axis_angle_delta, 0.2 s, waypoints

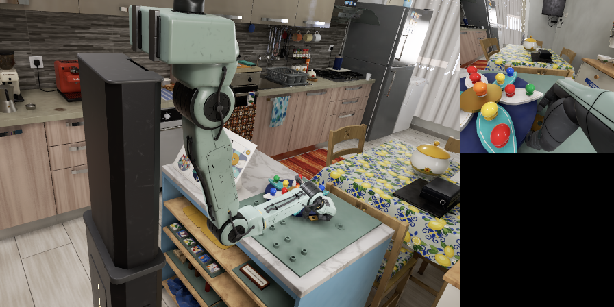R 691 63 29, 16 42 -89, 95 -30 3, 32, tips 18 21 149, 19 92 150, 8 52 89, -14 48 80. Base. Camera -307 -633 812, 55 72 -43, 82 -56 11

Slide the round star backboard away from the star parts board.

position: 1.1 2.4 -0.2; rotation: 0.20 0.01 0.98 1.5; gripper: 2.9; thumb: 0.2 0.1 0.0; index: 0.1 -0.1 -0.1; middle: 0.0 0.0 0.1; ring: 0.0 0.0 0.0
base: 0.0 0.0 0.0
